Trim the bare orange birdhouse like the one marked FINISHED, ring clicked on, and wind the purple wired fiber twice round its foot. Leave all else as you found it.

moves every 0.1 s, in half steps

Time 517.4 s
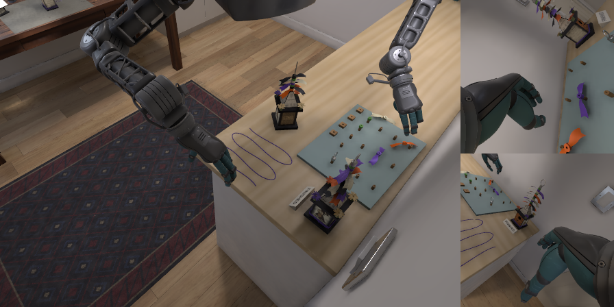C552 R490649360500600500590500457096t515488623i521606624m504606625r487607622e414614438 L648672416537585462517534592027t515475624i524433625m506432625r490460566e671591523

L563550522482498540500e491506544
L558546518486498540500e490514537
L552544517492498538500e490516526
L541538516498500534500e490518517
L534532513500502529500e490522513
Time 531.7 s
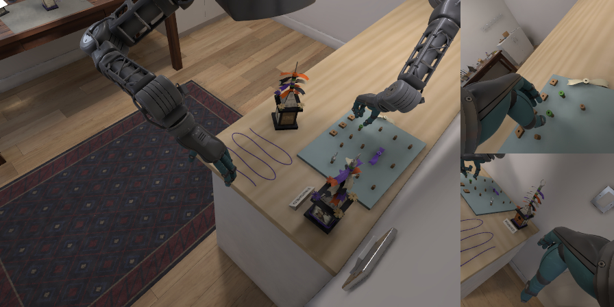C552 R490649360500600500590500457096t515488623i521606624m504606625r487607622e414614438 L622685440500600500527500404027t515475624i524432626m506432625r490460566e663589477

hold
hold
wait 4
L503508499
L507518499
L511532501499500502500e495510496
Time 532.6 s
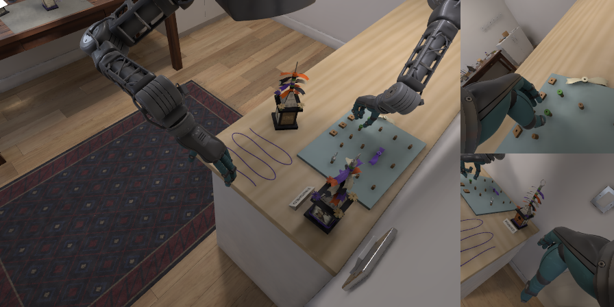C552 R490649360500600500590500457096t515488623i521606624m504606625r487607622e414614438 L623688440500600500527500404027t515475624i524432626m506432625r490460566e663590476

L512538499e494508493
L509530500e495508496
L503518499e496510498
L500508500
hold
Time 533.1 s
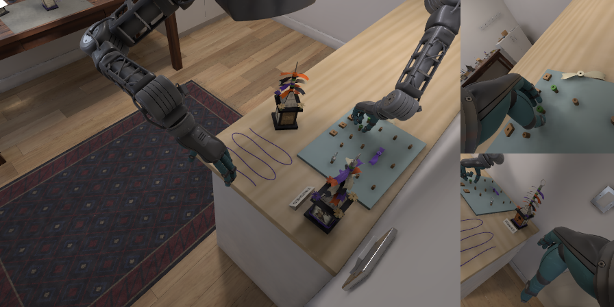C552 R490649360500600500590500457096t515488623i521606624m504606625r487607622e414614438 L624693440499600499527500404027t515475624i524432626m506432625r490460566e662592475

hold
Lt500495500i500506500m500505500
hold
Lt500495500i500507500m500505500
Lt500496500i500507500m500505500
Lt500496500i500506500m500505500
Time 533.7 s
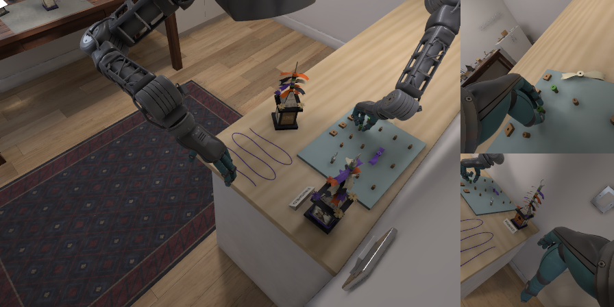C552 R490649360500600500590500457096t515488623i521606624m504606625r487607622e414614438 L624693440500600499527499404014t515469624i524441626m506439625r490460566e662592475

Lt500496500i500507500m500505500
Lt500496500i500507499m500505500
Lt500496500i500502499m500505500
Lt501500500m500506500
Lt501498499i499504499m500501499
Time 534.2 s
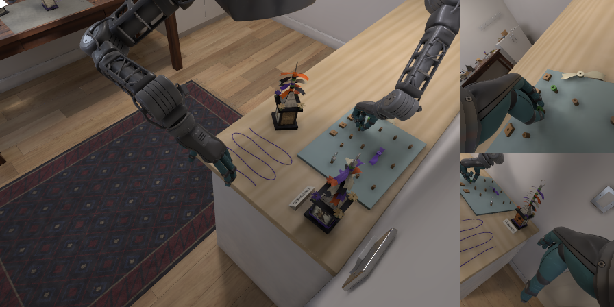C552 R490649360500600500590500457096t515488623i521606624m504606625r487607622e414614438 L624693440500600499527499404007t515466625i524444626m507445626r490460566e662592475

Lt500497499r500500499
hold
Lr500499498
Li499503499
hold
hold
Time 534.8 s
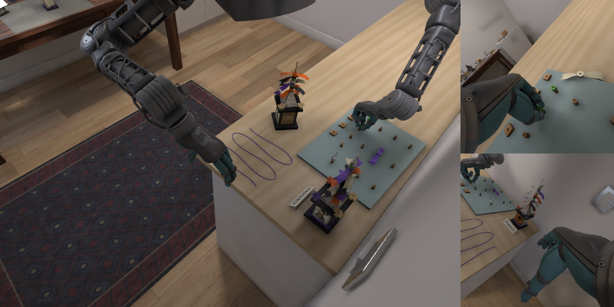C552 R490649360500600500590500457096t515488623i521606624m504606625r487607622e414614438 L624693440500600499527499404006t514466624i524445626m507444625r490459564e662592475

L500496500
L500490500
L496476498
L488460497
L469438495500502500500
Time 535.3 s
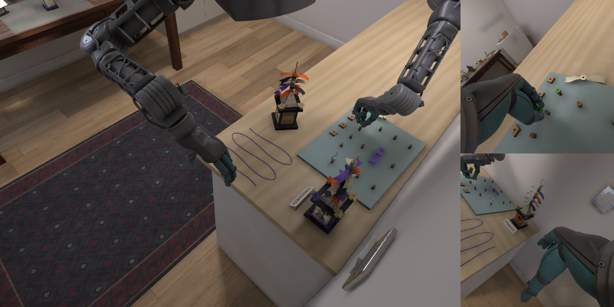C552 R490649360500600500590500457096t515488623i521606624m504606625r487607622e414614438 L622687439500600499527499404006t514466624i524445626m507444625r490459564e663590476

L449422492502502501500e500470487
L428410489502502501500e494466475
L415404488502504501500e487466466
L408402489504504502500e482468461
L406402488504504502500e476472456
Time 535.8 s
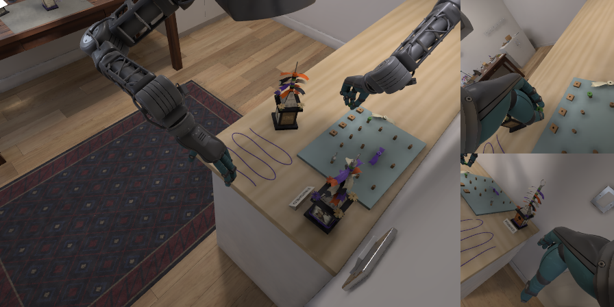C552 R490649360500600500590500457096t515488623i521606624m504606625r487607622e414614438 L601662436499600501524501403006t514466624i524445626m507444625r490459564e661581470

L406402488502504501500e470470451
L407404493501504503500e469468453
L407404497499504502500e461464450
L406406503500504500500e461464451
Re501496498 L403414515500506500500e454466451
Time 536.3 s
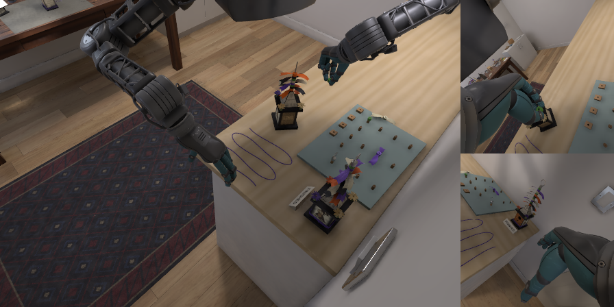C552 R491649360500600500590500457096t515488623i521606624m504606625r487607622e414614438 L576636436499600501520501402006t514466624i524445626m507444625r490459564e652572457

L403428530498508499500e449466453
L405454554498510499500e449476457
L412474568498510499500t502497499e450490460
Re503496503 L431494565498508499500e456498467
L452510553498506499500e467504476
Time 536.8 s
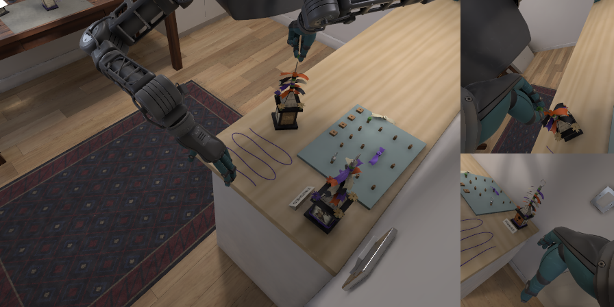C552 R490649360500600500590500457096t515488623i521606624m504606625r487607622e414614438 L554627450500600499511499401006t515466624i524445626m507444625r490459564e638566445

L474516534500504500500e480506486
L488508517
L497504503
hold
hold
hold
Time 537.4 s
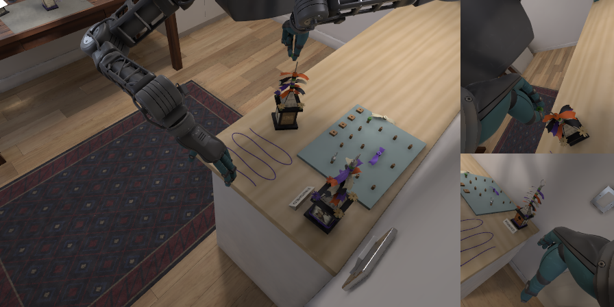C552 R490649360500600500590500457096t515488623i521606624m504606625r487607622e414615438 L551629453500600499510499401006t515466624i524445626m507444625r490459564e635567443

hold
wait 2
L507504499501500498500
L513508495
L519510493502500496500
L520512496
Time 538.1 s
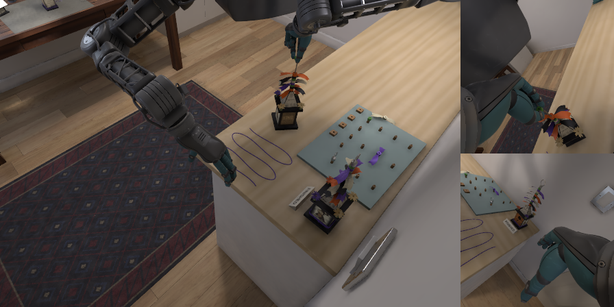C552 R490649360500600500590500457096t515488623i521606624m504606625r487607622e414615438 L554630452502600500510500401006t515466624i524445626m507444625r490459564e636568444

L512512499
L504510502
L497508501t500497500
L497508501
L499506502
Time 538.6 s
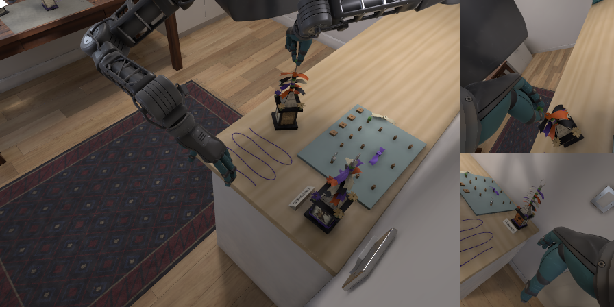C552 R490649360500600500590500457096t515488623i521606624m504606625r487607622e414615438 L555633453502600500510500401006t515466625i524445626m507444625r490459564e637569444

L500504500
hold
hold
hold
L502506501
L502514501
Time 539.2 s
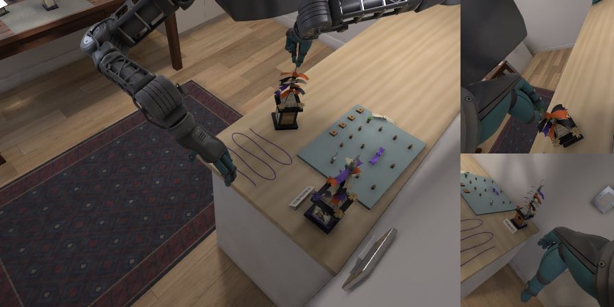C552 R490649360500600500590500457096t515488623i521606624m504606625r487607622e414615438 L555634453502600500510500401006t514466625i524445626m507444625r490459564e637570444

L500528500
L500540500
L500538500e491512496
L500528500
L500514500
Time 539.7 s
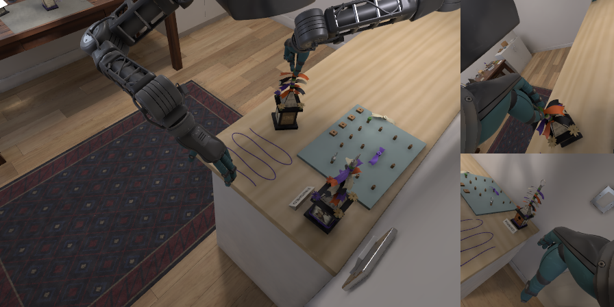C552 R490649360500600500590500457096t515488623i521606624m504606625r487607622e414614438 L555643453502600500510500401006t514466625i524445626m507444625r490459564e636573444

L500506500
hold
hold
Lt500498499i500502499
Lt500499500i500501500m500501500
Lt500502500i500498500m500498500
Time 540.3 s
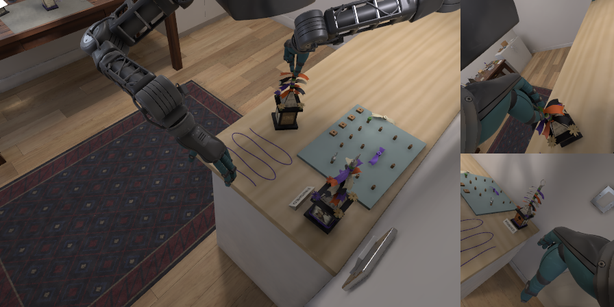C552 R490649360500600500590500457096t515488623i521606624m504606625r487607622e414614438 L555643453502600500510500401007t514467625i525445626m507444625r490459564e636574444

Lt500504500i500495500m500495500
Lt501510500i501485500m500488500r500500501
Li499487499
Lt501505499i499491499r500501502
Lt500500499i499498499
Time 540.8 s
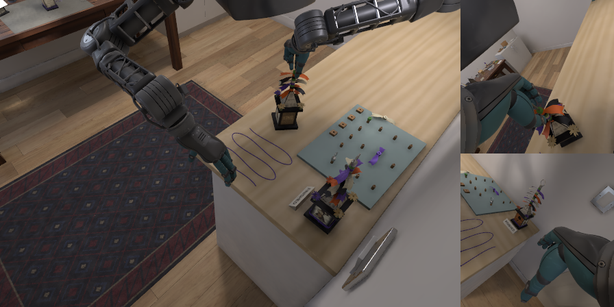C552 R490649360500600500590500457096t515488623i521606624m504606625r487607622e414614438 L555643453502600500510500401028t515475624i524431625m507432625r490460565e636574444

hold
Lt500499500
L500498500
L500494500
L500480500
L500464500
L504448500501498498500
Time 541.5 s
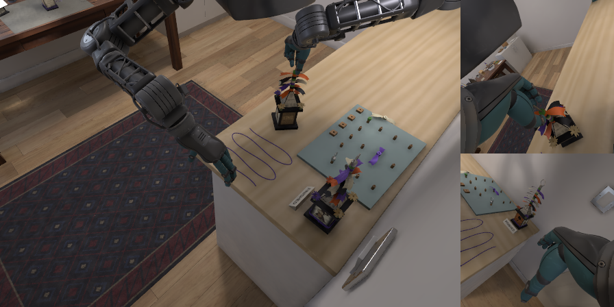C552 R490649360500600500590500457096t515488623i521606624m504606625r487607622e414614438 L555638453502600500510500401027t515474624i524432625m507432625r490460566e637572444

L510440502501492498500i500501500
L524450504503478499500e543472531
L548472506504462500500e569486556
L567500506507448499500e587496579
L582524509510436498500
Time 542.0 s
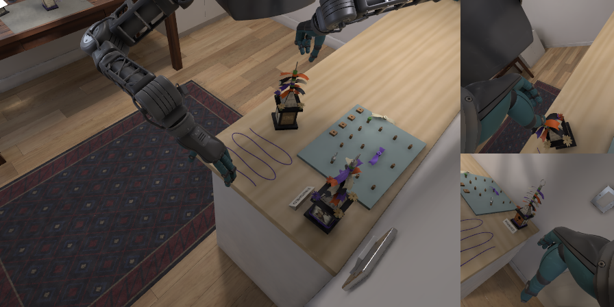C552 R490649360500600500590500457096t515488623i521606624m504606625r487607622e414614438 L565629454502600504536503407027t515474624i524432625m507432625r490460566e650567456

L590540506511430496500
L595550499509428495500
L597558496507430494500e565518628
L598564492507430494500e549514628
L599566490506430492500
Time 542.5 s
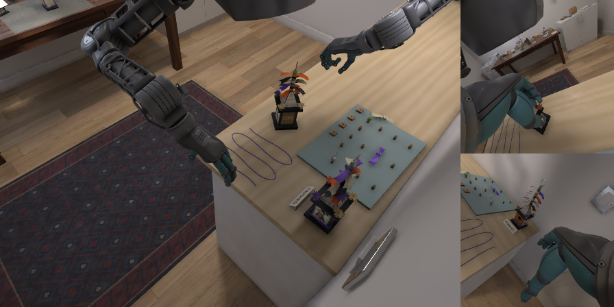C552 R490649360500600500590500457096t515488623i521606624m504606625r487607622e414615438 L590643454500599513586507449027t515474624i524432625m507432625r490460566e670573489

L600568493506428492500
L600568493504428491500
L602568494504430491500
L603568496502430490500
L602566498502430490500
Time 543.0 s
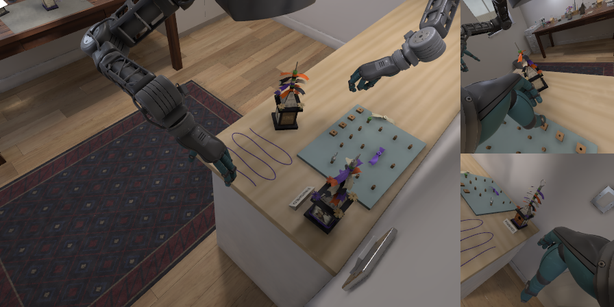C552 R490649360500600500590500457096t515488623i521606624m504606625r487607622e414615438 L617661452497598518599501513027t515474624i524432625m507432625r490460566e673577517

L602566498502430490500
L604566499501430492500
L603564501501430492500e493500541
L602564503501430489500e493498530
L590558501501438489500
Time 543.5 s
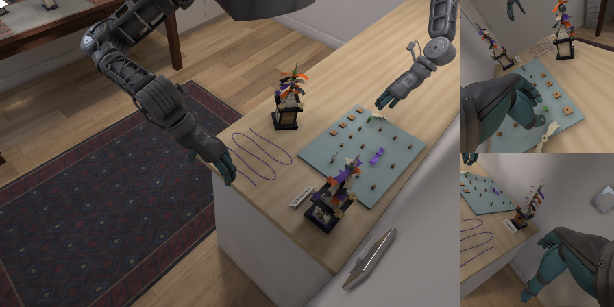C552 R490649360500600500590500457096t515488623i521606624m504606625r487607622e414614438 L645678452493598517570493571027t515474624i524432625m507432625r490460566e671578531

L571552504501452492500
L548538500500466496500
L527524499499482497500
L511512501499494497500
hold
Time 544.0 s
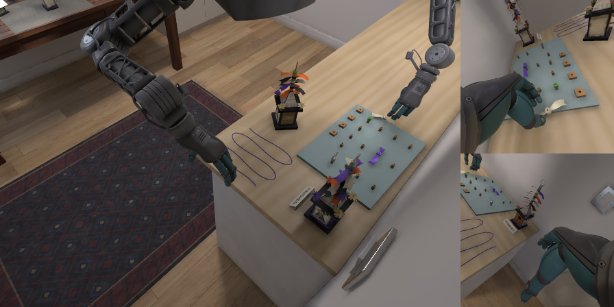C552 R490649360500600500590500457096t515488623i521606624m504606625r487607622e414614438 L657688453492598516548490587027t515474624i524432625m507432625r490460566e671579532

hold
L498500499500500500500
hold
hold
L500500500
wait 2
L497508501
L492516503499498497500
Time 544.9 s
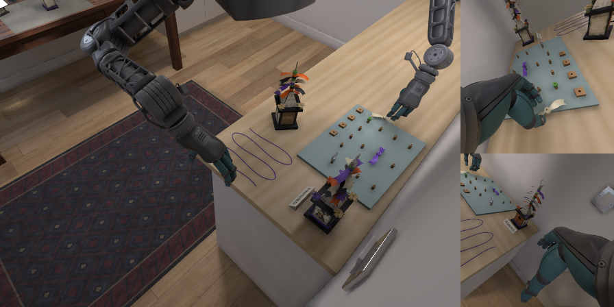C552 R490649360500600500590500457096t515488623i521606624m504606625r487607622e414614438 L656689453493599516548490587027t515474624i524432625m507432625r490460566e671580531

L486528507497498497500
L485536509497498497500
L490530507
L495518502498498499500
hold
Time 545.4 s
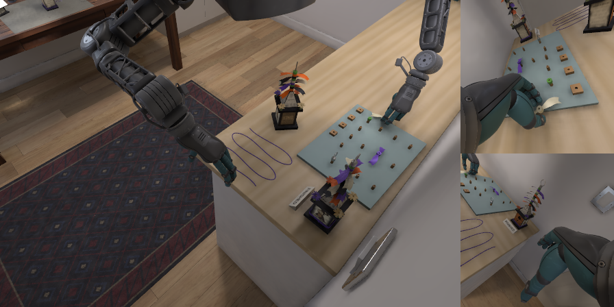C552 R490649360500600500590500457096t515488623i521606624m504606625r487607622e414614438 L654695454495599513546491588027t515474624i524432625m507432625r490460566e671581529

hold
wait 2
Lt500495500i500504500m500504500
hold
Li500504500m500505500
Lt500496500i500504500m500505500
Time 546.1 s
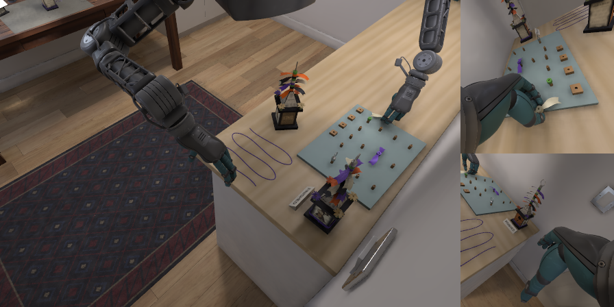C552 R490649360500600500590500457096t515488623i521606624m504606625r487607622e414614438 L654695454495599513546491588018t515470624i524437625m507437625r490460566e671582529

Lt500496500i500504500m500505500
Lt500496500i500504500m500505500
Lt500496500i500504500m500505500
Lt500496500i500504500m500505500
Lt500501500i500505500m499500500
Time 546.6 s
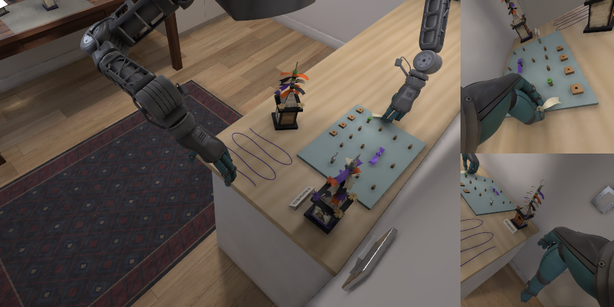C552 R490649360500600500590500457096t515488623i521606624m504606625r487607622e414614438 L654695454495599513546491588009t515466625i524442625m507443626r490460566e671582529

Lt500497499i499501500m500501499
Lt500495499m500501499r500499498
Lt500493498i499500499m500503499
Lt500495499r500500497
Li500502499r500500498
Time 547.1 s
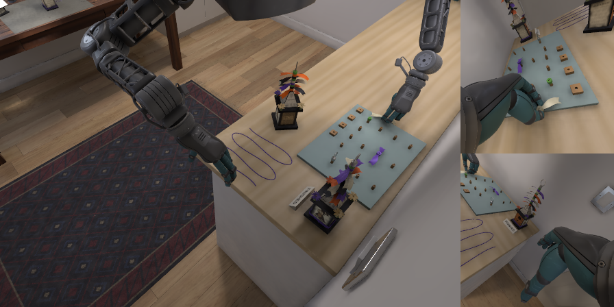C552 R490649360500600500590500457096t515488623i521606624m504606625r487607622e414614438 L654695454495599513546491588008t515465624i524441625m506443625r490459563e671582529

hold
hold
L500498500
L500492500
L496476500500502500500
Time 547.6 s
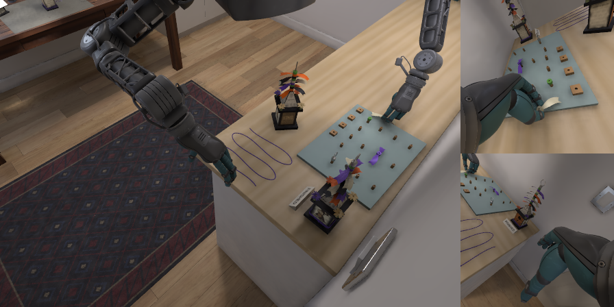C552 R490649360500600500590500457096t515488623i521606624m504606625r487607622e414614438 L653694454495599513546491588007t515465625i524442625m506443625r490459562e671581530

L487462499502508501500
L470444498501520503500
L448432494502534505500
L425422490501548507500
L408418489503556508500
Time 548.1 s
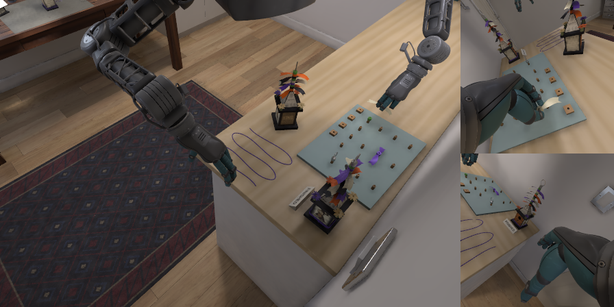C552 R490649360500600500590500457096t515488623i521606624m504606625r487607622e414614438 L640677453495599516570492571007t515465625i524442625m506443625r490459562e671578533

L401418490502562510500e510490463
L399418489502564510500
L399416491500562509500
L398416493500562509500
L397418495499562508500
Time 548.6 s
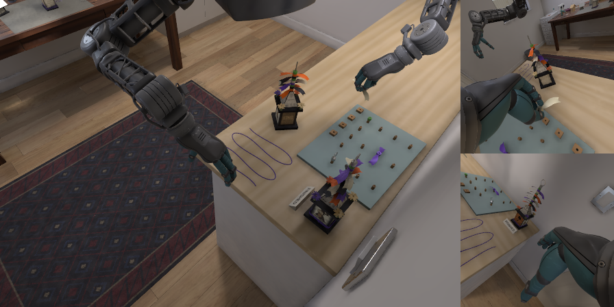C552 R490649360500600500590500457096t515488623i521606624m504606625r487607622e414614438 L613655451498598518598498521007t515465624i524442625m506443625r490459562e673576520

L399418496499562508500e504478405
L398418497497562507500
L397418499494562508500
L395420503494562508500
L395422505494562508500e464470376
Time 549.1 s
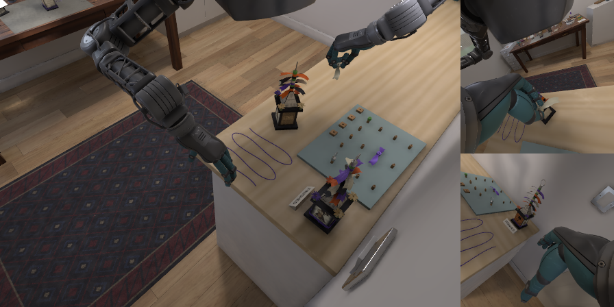C552 R490649360500600500590500457096t515488623i521606624m504606625r487607622e414614438 L585633451501599513593504463007t515465624i524442625m506443625r490459562e671570493

L393436504491564509500e450470369
L392454506490566508500e435482367
L391480508490566508500e423492370
L395502509490562508500e411502381
L414518509492550507500
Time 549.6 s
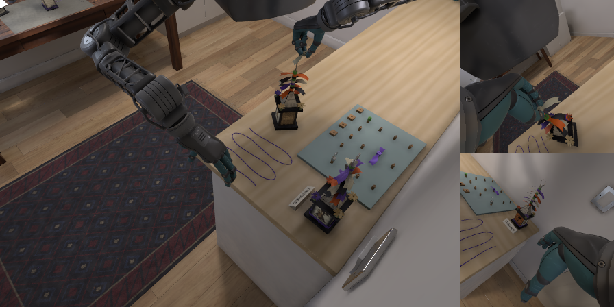C552 R490649360500600500590500457096t515488623i521606624m504606625r487607622e414615438 L557626452499600503556503417007t515465624i524442625m506443625r490459562e653565458

L438524507493538506500
L465522504497522503500
L484514501497508501500
L497506501499502502500
hold
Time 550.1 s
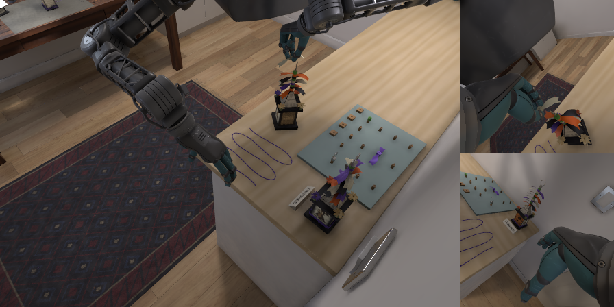C552 R490649360500600500590500457096t515488623i521606624m504606625r487607622e414615438 L550630453498600501544502410007t515465624i524442625m506443625r490459562e643569449

hold
hold
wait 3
L507502499
L517502497
L524502496
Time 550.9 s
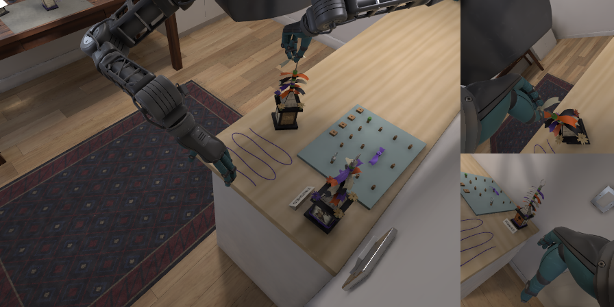C552 R490649360500600500590500457096t515488623i521606624m504606625r487607622e414615438 L552630452497600501544502410007t515465624i524442625m506443625r490459562e644569450

L526504496
L516506499
L506508501e503496503
Re500496500 L499510502
L497508501
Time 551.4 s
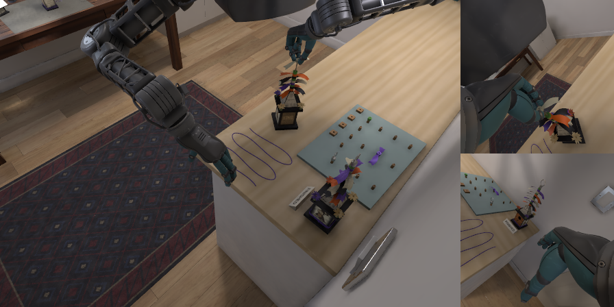C552 R490649360500600500590500457096t515488623i521606624m504606625r487607622e414615438 L555632452498600501544502410007t515465624i524442625m506443625r490459562e647569452

L497506501
L500506500
hold
hold
hold
L500504500499500502500
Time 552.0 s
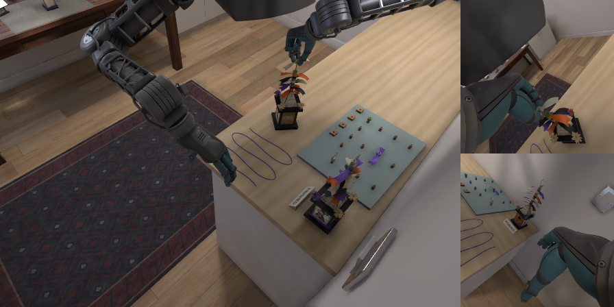C552 R490649360500600500590500457096t515488623i521606624m504606625r487607622e414614438 L555633452497600501544502410007t515465624i524442625m506443625r490459562e647569452

L500510500
L502522501
L500532500499500502500
L500532500
L500524500
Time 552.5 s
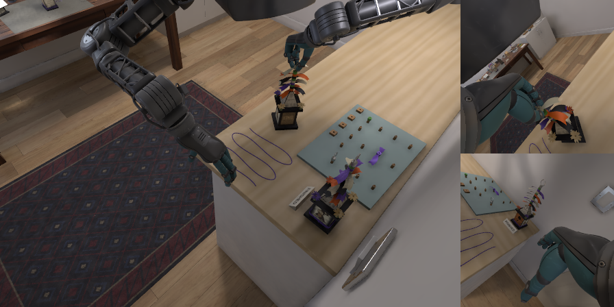C552 R490649360500600500590500457096t515488623i521606624m504606625r487607622e414614438 L555639452496600500544502410007t515465624i524442625m506443625r490459562e647573452

L500512500
hold
hold
Lt500497499i500501500
Lt500499500m500501500
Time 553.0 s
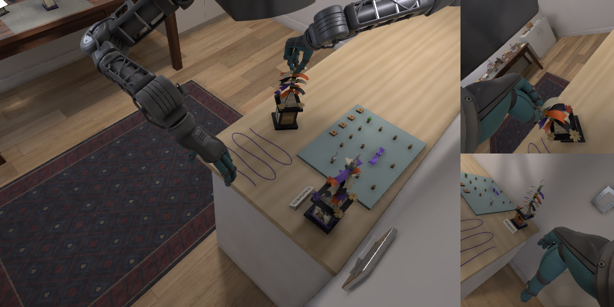C552 R490649360500600500590500457096t515488623i521606624m504606625r487607622e414614438 L555640452496600500544502410007t515465624i524442625m506443625r490459562e647573452

Lt500501500i500499500m500499500
Lt500503500i500497500m500497500
Lt500505500i500494500m500494500
Lt500509500i500491500m500490500r500500502
Lt500507500i500493500r500500503
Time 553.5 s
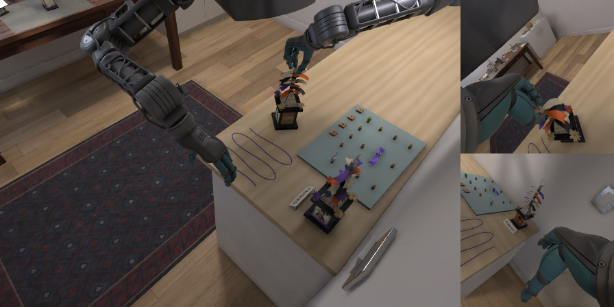C552 R490649360500600500590500457096t515488623i521606624m504606625r487607622e414614438 L555640452496600500544502410022t515472625i524435625m506435625r490459563e647573452

hold
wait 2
Lr500500501
L500496500
L500488500
L500472500501500498500
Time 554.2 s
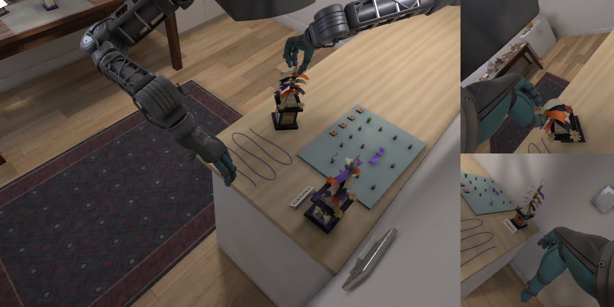C552 R490649360500600500590500457096t515488623i521606624m504606625r487607622e414614438 L555639452496600500544502410027t515475625i524432625m506432625r490459566e647573452

L503454499501498498500
L507444494501490498500
L514444489499478497500e524464524
Re500500500 L527460479497462497500e539464544
L539480472495446496500
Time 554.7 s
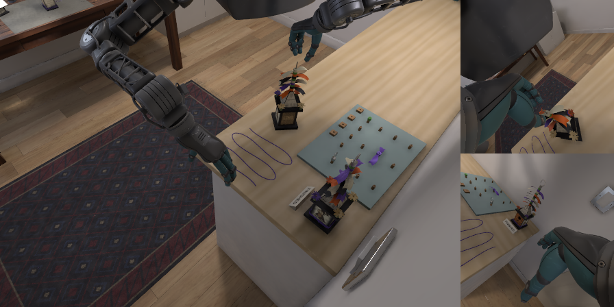C552 R490649360500600500590500457096t515488623i521606624m504606625r487607622e414614438 L558626450498600499558500418027t515475625i524432625m506432625r490459566e652565457

L547500469496434494500
L549510465497430492500e552484574
L551524464498428490500
L555534466498428490500
L557544467498428490500
